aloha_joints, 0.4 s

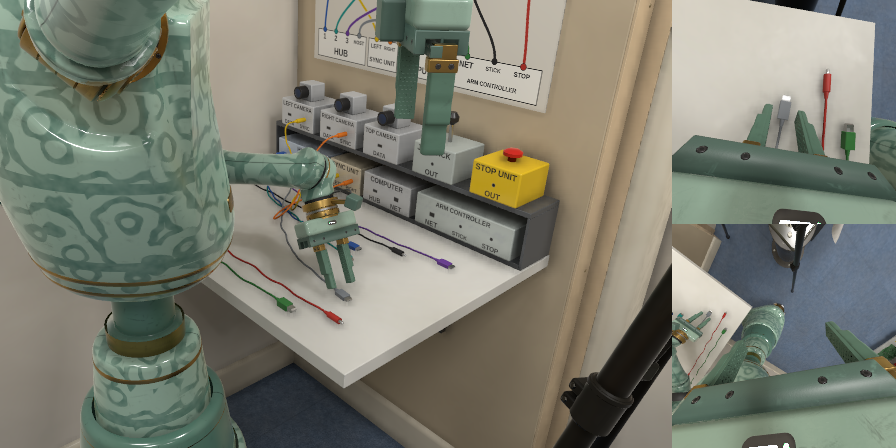R joints 141 64 -118 122 153 -115 92, 349 -298 451, 0 0 -100, 0 -100 0, 110. L joints -7 14 -19 109 54 -85 -16, 335 115 32, 24 -44 -86, -87 -49 0, 33. Torso joints 439. Base. Camera 205 -860 611, 11 90 -43, 99 -10 4
[-0.119, 0.251, -0.325, 1.908, 0.949, -1.486, -0.282, 0.30, 2.459, 1.121, -2.054, 2.126, 2.667, -2.008, 1.599, 1.00, 0.439, 0.000, 0.000, 0.000]

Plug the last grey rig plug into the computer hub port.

[-0.117, 0.248, -0.326, 1.883, 0.938, -1.460, -0.298, 0.30, 2.458, 1.121, -2.054, 2.126, 2.667, -2.008, 1.599, 1.00, 0.439, 0.000, 0.000, 0.000]
